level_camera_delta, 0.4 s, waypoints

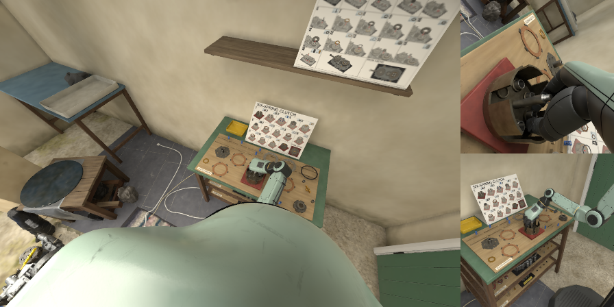R 172 869 495, 14 93 35, -89 -3 45, 4, tips 19 39 149, 21 71 150, 8 53 80, -13 50 71. Base. Camera 926, 0 81 59, 100 0 0

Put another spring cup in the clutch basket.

R500500500500500500503t500498500i500502500m500500500r500500500 B500500500
